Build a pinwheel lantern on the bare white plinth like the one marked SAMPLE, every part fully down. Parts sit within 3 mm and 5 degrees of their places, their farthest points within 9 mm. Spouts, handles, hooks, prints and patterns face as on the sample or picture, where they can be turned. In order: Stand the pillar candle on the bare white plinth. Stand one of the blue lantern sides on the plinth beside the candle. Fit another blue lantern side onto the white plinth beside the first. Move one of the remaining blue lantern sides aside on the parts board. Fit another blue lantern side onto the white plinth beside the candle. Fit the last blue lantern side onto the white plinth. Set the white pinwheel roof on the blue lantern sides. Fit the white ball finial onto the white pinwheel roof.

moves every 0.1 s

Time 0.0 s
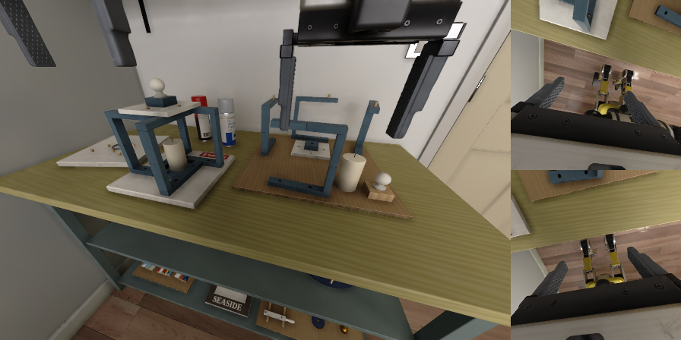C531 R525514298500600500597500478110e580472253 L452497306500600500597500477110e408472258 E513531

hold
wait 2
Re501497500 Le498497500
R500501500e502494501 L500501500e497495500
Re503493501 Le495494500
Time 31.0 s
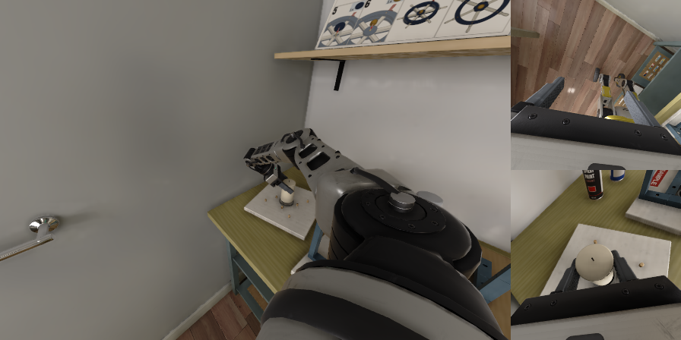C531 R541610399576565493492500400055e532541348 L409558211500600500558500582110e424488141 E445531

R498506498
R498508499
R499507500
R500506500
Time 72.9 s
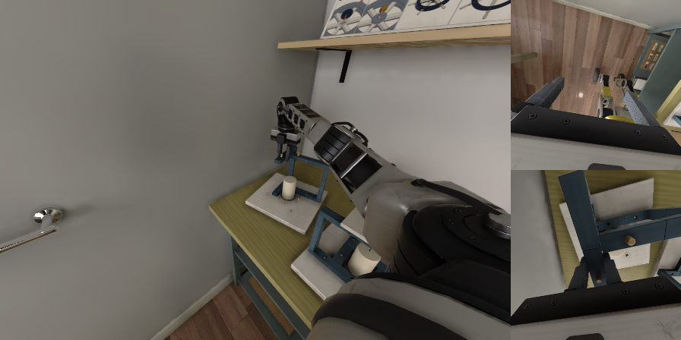C533 R531587408500600500581500442026e549540339 L408557235500600500576500564110e405487165 E460533

hold
hold
R500501500499500501519
hold
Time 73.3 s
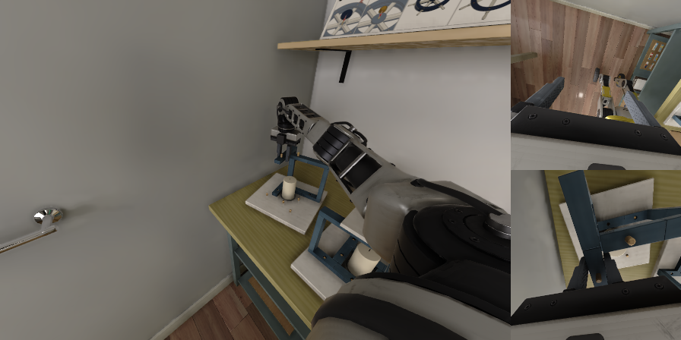C533 R531588408500600500581500442043e548540339 L408557235500600500576500564110e405487165 E460533

hold
hold
hold
hold
hold
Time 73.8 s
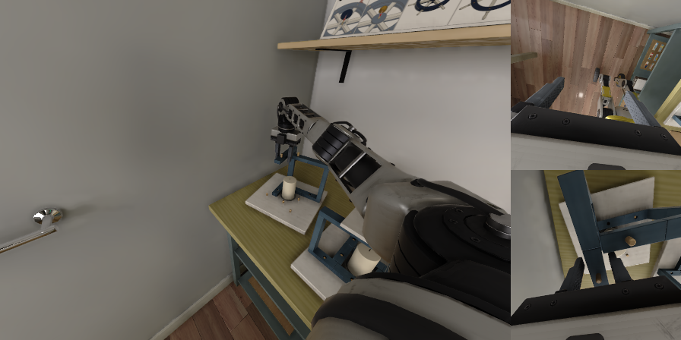C533 R531588408500600499581500442045e548539339 L408557235500600500576500564110e405487164 E460533

R500494500500500500508
R501486500
R502476499502501499500
R505469497503502498500
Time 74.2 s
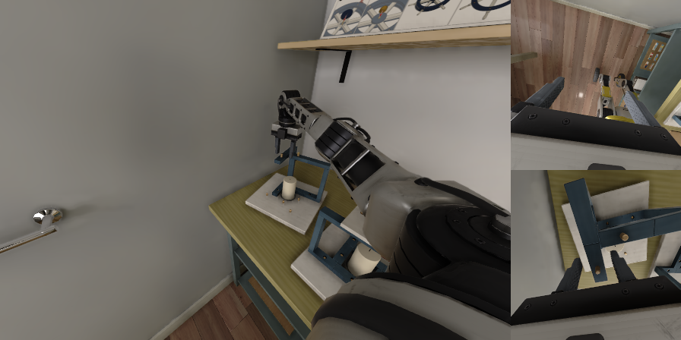C533 R532580408501600501581500441053e549537339 L408557235500600500576500564110e405487164 E460533

R515470494506503496500
R527478490508504494500e540509492
R539489486508504494500
R547496485507504494500
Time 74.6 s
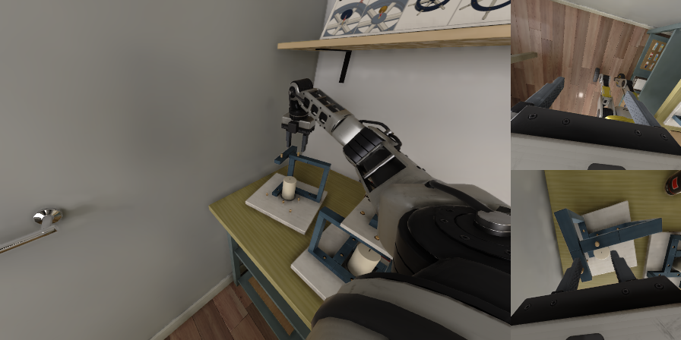C533 R545572403509599512578501437053e565540335 L408557235500600500576500564110e405487164 E460533

R551501483506504495500
R551503483505504496500
R551504483505503496500
R550505484505503495500
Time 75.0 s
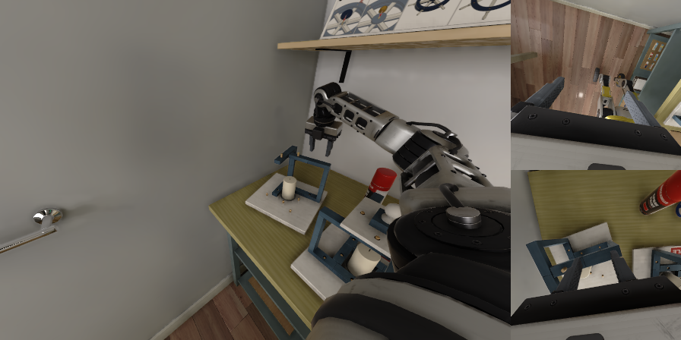C533 R567574396517597520574501433053e587537324 L408557235500600500576500564110e405487164 E460533

R551505483505504495500
R550505483505504495500
R549506484505504495500
R546506485505504495500
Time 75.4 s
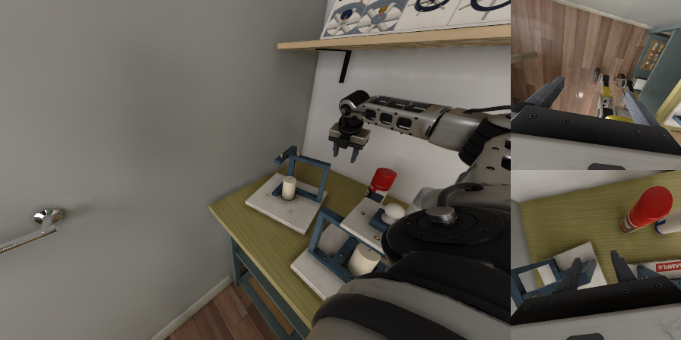C533 R588576389526593526570501429053e601525310 L408557235500600500576500564110e405487165 E460533

R539505488505503495500e514481476
R531503490504502496500
R521502493503501497500
R513501496502501498500
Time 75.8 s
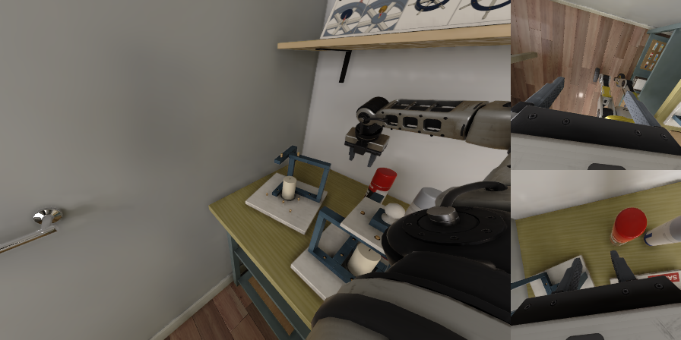C533 R600577386531590530568501427053e605518302 L408557235500600500576500564110e405487164 E460533

R506501498
hold
hold
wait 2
B497500500
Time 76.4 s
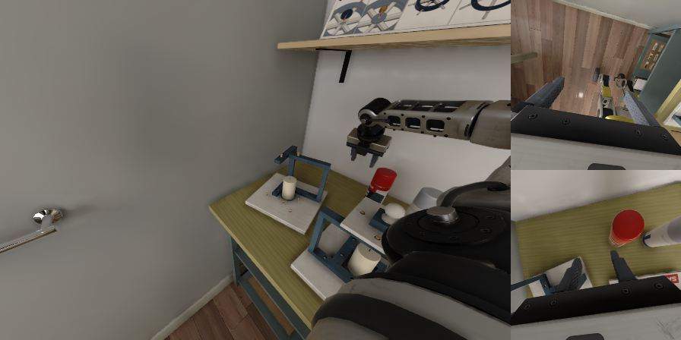C533 R601577385532590531568501427053e606518301 L408557235500600500576500564110e405487164 E460533

B490500501
B479500501
B467500502
B456500502
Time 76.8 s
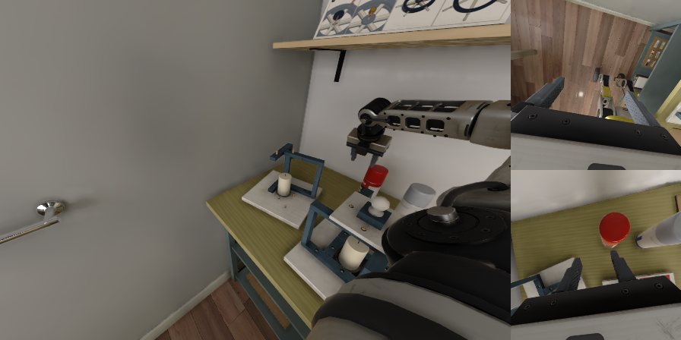C533 R601577385532590530568501427053e606518300 L408557235500600500577500564110e406487164 E460533

B448500503
B441500503
B437500504
B434500504
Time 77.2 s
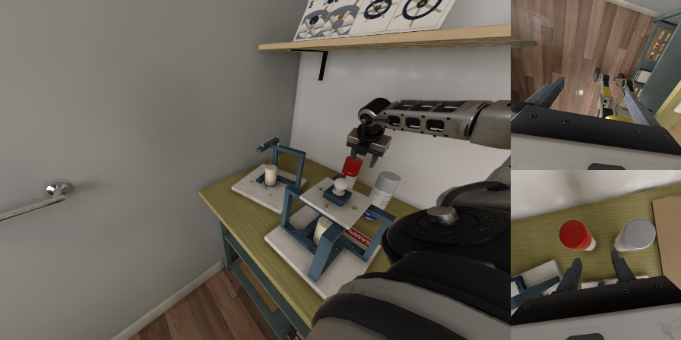C533 R600577385532590531568501427053e604518303 L408557235500600500576500564110e403487167 E460533

B433499504
B434499503
B437500503
B442500503
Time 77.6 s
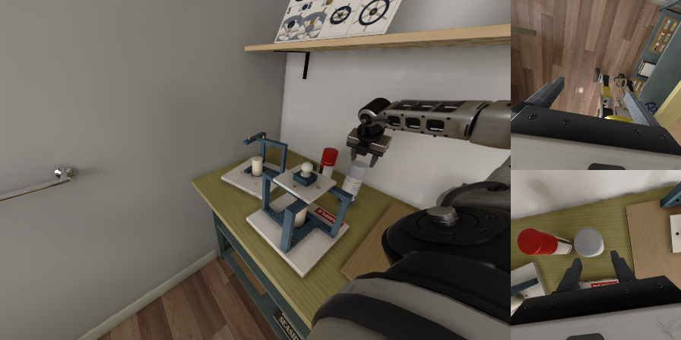C533 R600577385532590531568501427053e606518301 L408557235500600500576500564110e405487165 E460533

B449500503
B458500503
B469500502
B480500501
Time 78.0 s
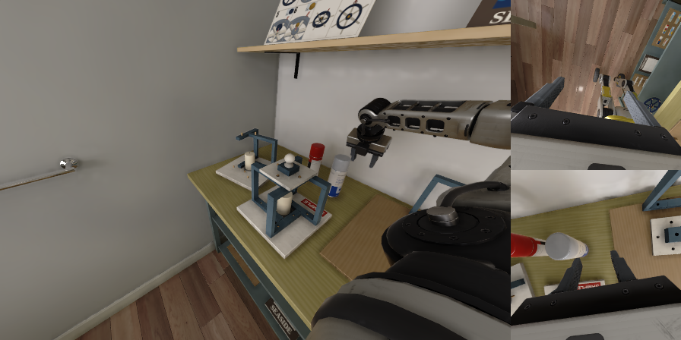C533 R600577385531590531568501427053e605518302 L408557235500600500576500564110e404487166 E460533

B490500500
hold
hold
hold
